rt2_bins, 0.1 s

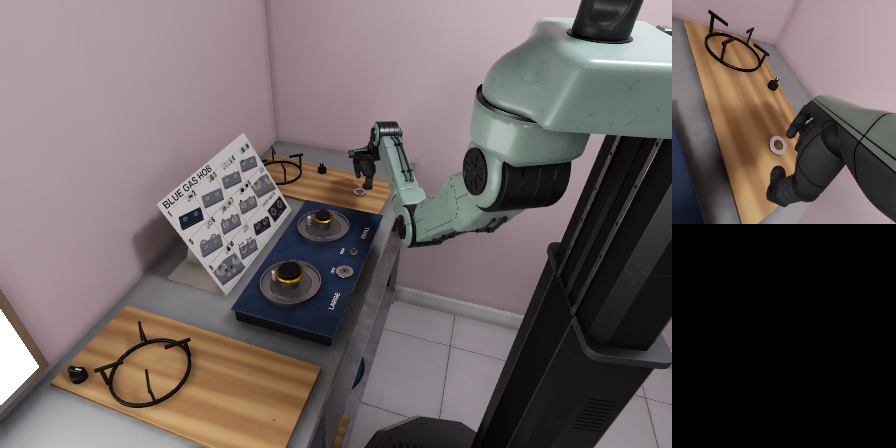R 341 -677 91, 0 1 -100, 39 -92 -1, 33, tips 21 20 133, 21 93 135, 8 52 89, -13 48 79. Base. Camera 255 570 865, 11 -79 -61, -99 -15 1

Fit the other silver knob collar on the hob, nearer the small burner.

0 128 116 123 128 128 125 181 128 128 128 128 128 128 128 128 128 128 128 128 128 128 128
